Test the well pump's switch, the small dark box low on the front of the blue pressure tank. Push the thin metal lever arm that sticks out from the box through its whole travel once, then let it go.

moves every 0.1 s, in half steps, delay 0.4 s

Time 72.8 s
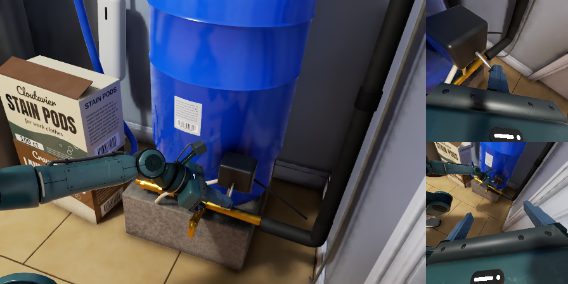C535 R513553271503550587589459521110e465566180 L519642391582556512515500401000e414594343

hold
L502524507
hold
L502528507
L502532510
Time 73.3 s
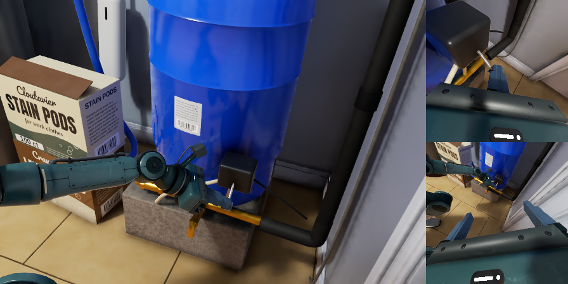C535 R513553271503550587589459521110e465566180 L520644392582555512515500401000e414593345

L502536510
L503536508
L502534507
hold
hold
L499512502499498507540
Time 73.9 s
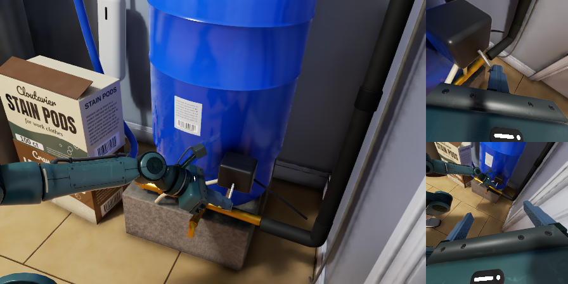C535 R513553271503550587589458521110e465566180 L520645392583555512515500401000e415593345

L495490496498498506540
L487462494499498504540
L475440502503498503540
L458432506505496504540
L451432484500500503540
L443428477500500500540e438502483
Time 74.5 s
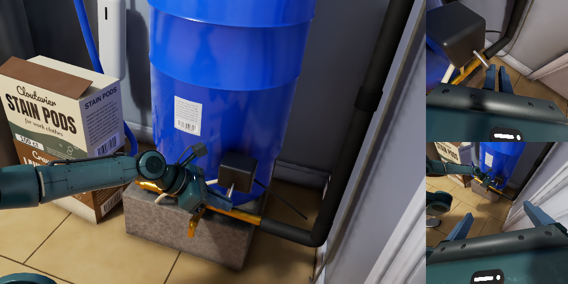C535 R513553271503550587589459521110e465566180 L519641389582556510514498401013e414594343

L439438479500500500540e429500494
L442448479500500500540e430496498
L452460480500500500540e444496494
L465474486500500500537
L478484492
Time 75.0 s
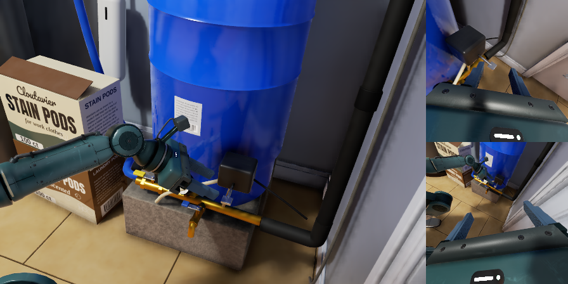C535 R513553272503550587589459521110e465566180 L508624387581557512515500401060e403595337

L490494497
L497498497
hold
hold
hold
